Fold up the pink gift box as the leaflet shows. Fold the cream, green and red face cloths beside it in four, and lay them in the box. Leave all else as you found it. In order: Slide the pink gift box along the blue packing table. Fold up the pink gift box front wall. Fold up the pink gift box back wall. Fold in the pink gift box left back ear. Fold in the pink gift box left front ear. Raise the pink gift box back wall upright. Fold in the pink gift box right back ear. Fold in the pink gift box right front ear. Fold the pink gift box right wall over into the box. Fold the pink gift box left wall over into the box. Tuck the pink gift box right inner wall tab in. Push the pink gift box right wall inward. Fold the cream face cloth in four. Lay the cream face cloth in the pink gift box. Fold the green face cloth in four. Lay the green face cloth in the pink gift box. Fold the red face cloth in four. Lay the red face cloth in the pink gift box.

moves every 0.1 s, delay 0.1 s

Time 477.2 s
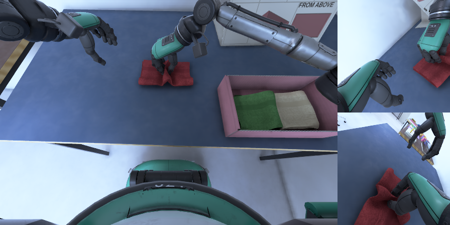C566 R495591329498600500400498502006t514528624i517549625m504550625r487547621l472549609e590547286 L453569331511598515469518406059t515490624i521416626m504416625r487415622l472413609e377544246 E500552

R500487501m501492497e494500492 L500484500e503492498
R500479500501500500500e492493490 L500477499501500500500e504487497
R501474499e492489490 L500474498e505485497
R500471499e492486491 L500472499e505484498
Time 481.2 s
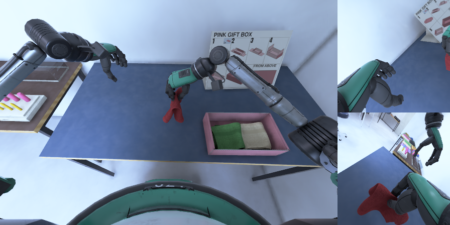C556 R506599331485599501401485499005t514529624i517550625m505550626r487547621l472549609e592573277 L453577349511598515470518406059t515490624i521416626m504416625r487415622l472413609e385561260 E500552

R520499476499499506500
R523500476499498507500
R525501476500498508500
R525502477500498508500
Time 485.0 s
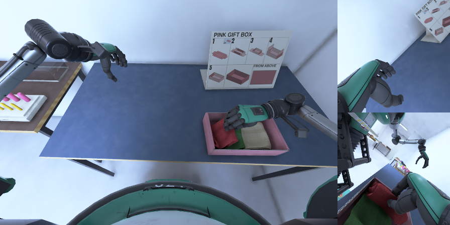C556 R561616307451587495414450491005t515530624i517551625m505550627r487547621l472549609e620565237 L453577349511598515470518406059t515490624i521416626m504416625r487415622l472413609e385561260 E500552

R511502500
R513503500
R513503500
R514503500
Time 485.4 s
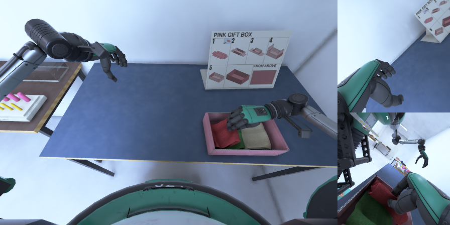C556 R565617307450587495414450491005t515530624i517551625m505550627r487547621l472549609e620565237 L453577349511598515470518406059t515490624i521416626m504416625r487415622l472413609e385561260 E500552

R514503500
R513504500
R513504500500501498500
R513504501
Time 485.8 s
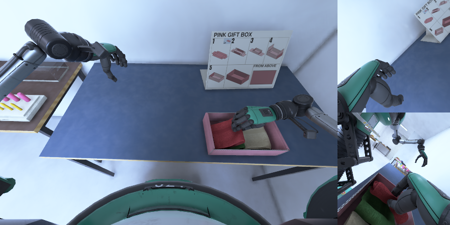C556 R571619307451587495414450491005t515530624i517551625m505550627r487547621l472549609e620564237 L453577349511598515470518406059t515490624i521416626m504416625r487415622l472413609e385561260 E500552

R513503501500501497500
R513503500
R514504500500501497500
R512504500500501497500
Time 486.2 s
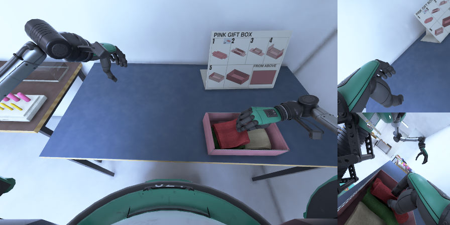C556 R577621307454589496412453492005t515530624i517551625m505550627r487547621l472549609e620563237 L453577349511598515470518406059t515490624i521416626m504416625r487415622l472413609e385561260 E500552

R511503500500500496500
R510502500501500496500
R510503500501501496500
R511503500500501496500
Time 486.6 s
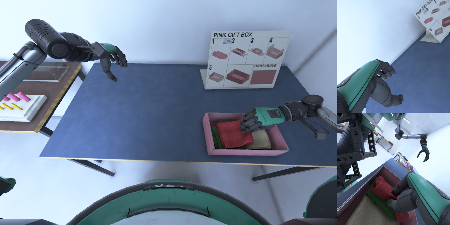C556 R582622308459591497409459493005t515530624i517550625m505550627r487547621l472549609e621562237 L453577349511598515470518406059t515490624i521416626m504416625r487415622l472413609e385561260 E500552

R511503500500500496500
R511503500500500495500e503492501
R510503500500501496500
R506501500500501497500
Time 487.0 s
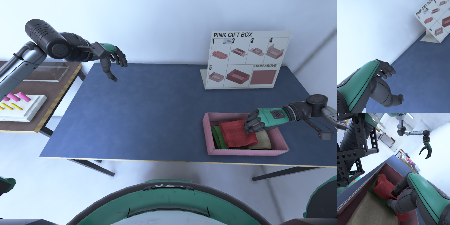C556 R587624308465593497407464493005t515530625i517550625m505550626r487547621l472549609e622559237 L453577349511598515470518406059t515490624i521416626m504416625r487415622l472413609e385561260 E500552

hold
hold
hold
Rm500492496r500501500
R500499500t502515495i503493497m499501498r499508502l498507502
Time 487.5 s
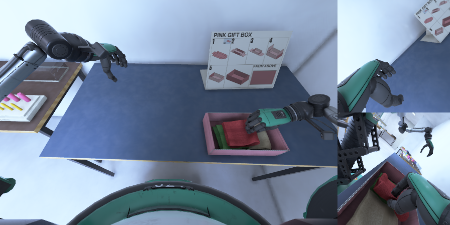C556 R587624308466594498406466494005t515530625i517550625m505550626r487547621l472549609e622559237 L453577349511598515470518406059t515490624i521416626m504416625r487415622l472413609e385561260 E500552

R501498500t501498499i503511501m499514500r499520502l497518502
R501497500t500486500i502523501m500525501r499527501l500530500
R501497500t499483500i502524500m500526499r500523499l502523499
R501497500i501519498m500516498r501513498
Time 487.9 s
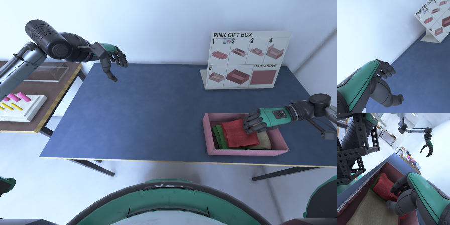C556 R588624308466594498406466494038t515519624i520570626m504573626r486573623l471577610e622559237 L453577349511598515470518406059t515490624i521416626m504416625r487415622l472413609e385561260 E500552

R503496500t500495500i501510499m500507499r501506499l501505499
R504494500i500504500m500501500
R506492500
R506488500
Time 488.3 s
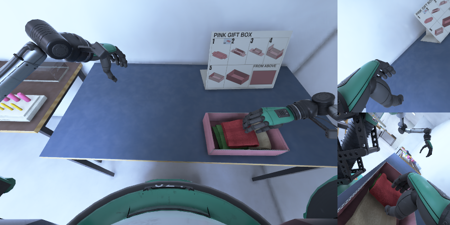C556 R589621308466594498406466494051t515514624i521580625m504579625r487579622l472582609e623557237 L453577349511598515470518406059t515490624i521416626m504416625r487415622l472413609e385561260 E500552

R505481499500502498500
R502475500501504495500
R497474503500508494500e512452496
R492476506499512495500e509434506
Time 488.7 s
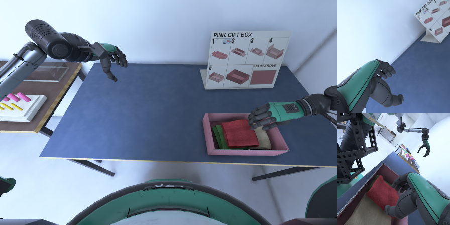C556 R591613308471596500404471498050t515514624i521580625m504579625r487579622l472582609e626550235 L453577349511598515470518406059t515490624i521416626m504416625r487415622l472413609e385561260 E500552

R490479508499513496500e503425515
R492480508500514496500e496435513
R492482507499514496500e495457502
R494480508500515496500e495470495
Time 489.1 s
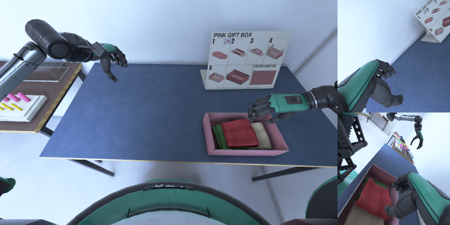C556 R587604311478598503404478520050t515514624i521580625m504579625r487579622l472582609e627518239 L453577349511598515470517406059t515490624i521416626m504416625r487415622l472413609e385561260 E500552

R493479507500514496500e496477490
R492481506499514496500e496481490
R491480508499514497500e495480491
R492481507499513497500e495483492
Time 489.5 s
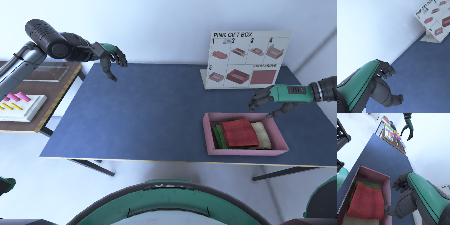C556 R584595315485599506410484540050t515514624i521580625m504579625r487579622l472582609e625508235 L453577349511598515470518406059t515490624i521416626m504416625r487415622l472413609e385561260 E500552

R495488505500508498500
R498495502500503499500
hold
hold
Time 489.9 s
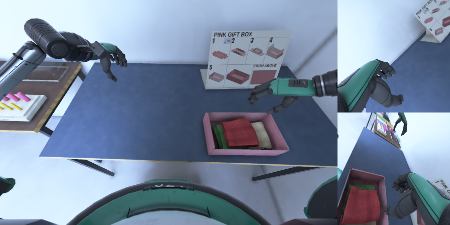C556 R583592316488599507413486547050t515514624i521580625m504579625r487579622l472582609e624505234 L453577349511598515470518406059t515490624i521416626m504416625r487415622l472413609e385561260 E500552

hold
R500500499
hold
hold
hold
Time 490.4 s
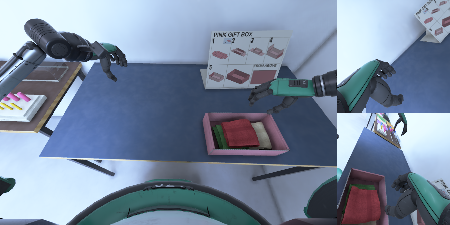C556 R583592316488599507413486547050t515514624i521580625m504579625r487579622l472582609e624505234 L453577349511598515470518406059t515490624i521416626m504416625r487415622l472413609e385561260 E500552

hold
hold
hold
hold
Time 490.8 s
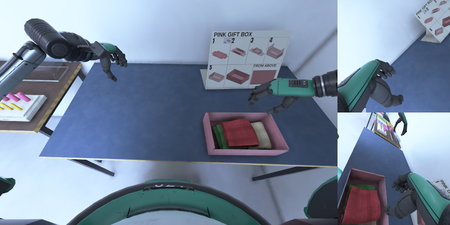C556 R583592316488599507413486547050t515514624i521580625m504579625r487579622l472582609e624505234 L453577349511598515470518406059t515490624i521416626m504416625r487415622l472413609e385561260 E500552

hold
hold
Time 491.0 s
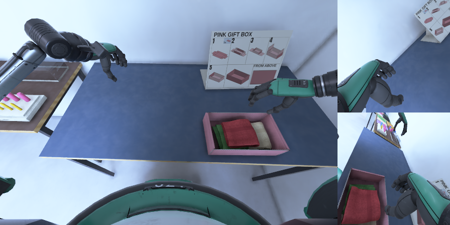C556 R583592316488599507413486547050t515514624i521580625m504579625r487579622l472582609e624505234 L453577349511598515470518406059t515490624i521416626m504416625r487415622l472413609e385561260 E500552

hold
hold
hold
hold
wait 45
done
